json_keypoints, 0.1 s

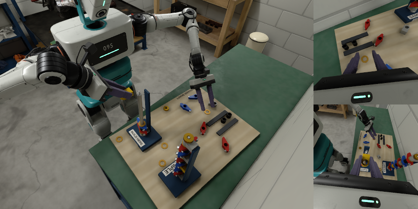R 414 -95 365, 4 67 -74, 100 -5 0, 29. L 534 323 65, 64 -20 -74, -30 -95 0, 51. Base. Camera 832 -311 835, -49 43 -76, 66 76 1
{"right": {"points": [410.0, -175.6, 453.6, 390.0, -93.4, 365.1, 438.9, -95.9, 365.2]}, "left": {"points": [457.2, 347.8, 153.7, 523.5, 289.6, 65.0, 544.7, 356.9, 64.8]}, "base": [0.0, 0.0, 0.000]}

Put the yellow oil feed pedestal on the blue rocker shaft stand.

{"right": {"points": [410.7, -175.4, 453.3, 404.6, -93.9, 364.9, 424.6, -94.9, 364.9]}, "left": {"points": [460.3, 353.0, 136.7, 529.0, 297.8, 48.0, 547.3, 365.9, 47.8]}, "base": [-0.2, 0.0, 0.000]}
